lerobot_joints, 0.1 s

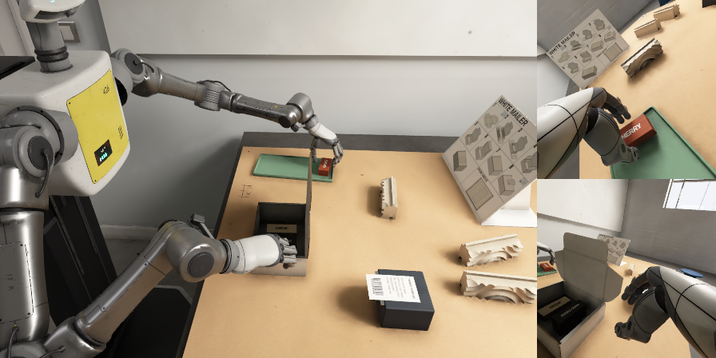R joints 8 43 -15 133 43 -60 40, 554 -205 172, 14 50 -85, 94 19 27, 43, tips 14 22 134, 25 80 136, 7 80 135, -11 81 131. L joints 30 54 -33 89 49 -54 19, 704 422 48, 0 0 -100, -98 19 0, 54, tips 13 -15 134, 25 -85 136, 7 -86 135, -12 -87 132. Torso joints 727. Base. Camera 617 -813 805, -8 82 -56, 100 9 -2
{"right_j1.pos": 8.3, "right_j2.pos": 42.6, "right_j3.pos": -14.6, "right_j4.pos": 133.5, "right_j5.pos": 42.7, "right_j6.pos": -59.9, "right_j7.pos": 39.8, "right_grip.pos": 41, "right_thumb_x.pos": 13.8, "right_thumb_y.pos": 21.5, "right_thumb_z.pos": 133.9, "right_index_x.pos": 24.7, "right_index_y.pos": 80.5, "right_index_z.pos": 135.6, "right_middle_x.pos": 6.7, "right_middle_y.pos": 80.0, "right_middle_z.pos": 135.2, "right_ring_x.pos": -11.4, "right_ring_y.pos": 81.0, "right_ring_z.pos": 130.9, "left_j1.pos": 29.6, "left_j2.pos": 53.9, "left_j3.pos": -32.7, "left_j4.pos": 89.1, "left_j5.pos": 49.2, "left_j6.pos": -54.1, "left_j7.pos": 19.3, "left_grip.pos": 52, "left_thumb_x.pos": 12.8, "left_thumb_y.pos": -15.5, "left_thumb_z.pos": 134.2, "left_index_x.pos": 24.5, "left_index_y.pos": -85.4, "left_index_z.pos": 135.6, "left_middle_x.pos": 6.6, "left_middle_y.pos": -85.6, "left_middle_z.pos": 135.4, "left_ring_x.pos": -11.8, "left_ring_y.pos": -86.5, "left_ring_z.pos": 131.5, "t1.pos": 727.3, "forward.pos": 0.0, "left.pos": 0.0, "turn_left.pos": 0.0}

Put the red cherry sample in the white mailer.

{"right_j1.pos": 8.2, "right_j2.pos": 42.6, "right_j3.pos": -14.6, "right_j4.pos": 133.5, "right_j5.pos": 42.7, "right_j6.pos": -59.9, "right_j7.pos": 39.8, "right_grip.pos": 41, "right_thumb_x.pos": 13.7, "right_thumb_y.pos": 21.3, "right_thumb_z.pos": 133.9, "right_index_x.pos": 24.7, "right_index_y.pos": 80.6, "right_index_z.pos": 135.6, "right_middle_x.pos": 6.6, "right_middle_y.pos": 79.9, "right_middle_z.pos": 135.8, "right_ring_x.pos": -11.4, "right_ring_y.pos": 80.3, "right_ring_z.pos": 130.9, "left_j1.pos": 29.2, "left_j2.pos": 52.9, "left_j3.pos": -33.1, "left_j4.pos": 87.8, "left_j5.pos": 48.3, "left_j6.pos": -52.7, "left_j7.pos": 18.9, "left_grip.pos": 52, "left_thumb_x.pos": 13.0, "left_thumb_y.pos": -15.5, "left_thumb_z.pos": 134.2, "left_index_x.pos": 24.5, "left_index_y.pos": -86.0, "left_index_z.pos": 135.6, "left_middle_x.pos": 6.5, "left_middle_y.pos": -85.5, "left_middle_z.pos": 135.3, "left_ring_x.pos": -11.8, "left_ring_y.pos": -86.6, "left_ring_z.pos": 131.6, "t1.pos": 727.4, "forward.pos": 0.2, "left.pos": 0.0, "turn_left.pos": 0.0}
